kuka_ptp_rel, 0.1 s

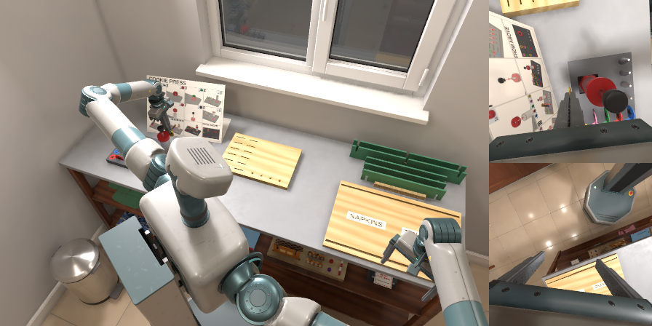R joints 106 71 -92 122 -79 98 -129, 469 -392 333, 0 0 -100, 0 100 0, 128. L joints 54 101 -85 80 -71 61 -85, 308 796 115, 5 -8 -100, -86 -52 0, 1. Torso joints 721. Base. Camera -101 -451 1330, 36 53 -77, 80 -60 -4

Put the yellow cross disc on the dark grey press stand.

L: PTP_REL {A1 0.06, A2 0.32, A3 -1.59, A4 -3.15, A5 2.92, A6 0.19, A7 -4.51}
L: GRIP(0.3)
